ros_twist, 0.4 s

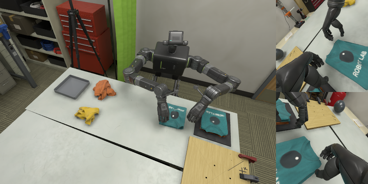R 620 45 83, -21 1 -98, 89 43 -19, 44, tips 15 16 125, 21 75 126, 4 75 126, -12 77 122, -28 78 109. L 590 227 114, -14 1 -99, -82 55 13, 40, tips 15 -19 124, 21 -74 126, 4 -74 125, -13 -75 122, -28 -77 109. Base. Camera 1304 6 1026, -66 -16 -73, -25 97 2

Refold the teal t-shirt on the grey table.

right_twist: {linear: {x: 0.011, y: 0.006, z: -0.033}, angular: {x: 0.01, y: 0.05, z: 0.05}}
right_gripper: {position: 0.040}
right_thumb: {thumb_x: 0.000, thumb_y: 0.007, thumb_z: 0.000}
right_index: {index_x: 0.000, index_y: -0.003, index_z: 0.000}
right_middle: {middle_x: 0.000, middle_y: -0.006, middle_z: -0.001}
right_ring: {ring_x: 0.000, ring_y: 0.000, ring_z: 0.000}
right_little: {little_x: 0.000, little_y: 0.000, little_z: 0.000}
left_twist: {linear: {x: 0.072, y: -0.095, z: -0.086}, angular: {x: 0.02, y: 0.17, z: 0.03}}
left_gripper: {position: 0.040}
left_thumb: {thumb_x: 0.000, thumb_y: 0.000, thumb_z: 0.000}
left_index: {index_x: 0.000, index_y: 0.000, index_z: 0.000}
left_middle: {middle_x: 0.000, middle_y: 0.000, middle_z: 0.000}
left_ring: {ring_x: 0.000, ring_y: 0.000, ring_z: 0.000}
left_little: {little_x: 0.000, little_y: 0.000, little_z: 0.000}
cmd_vel: {linear: {x: 0.000, y: 0.000}, angular: {z: 0.000}}
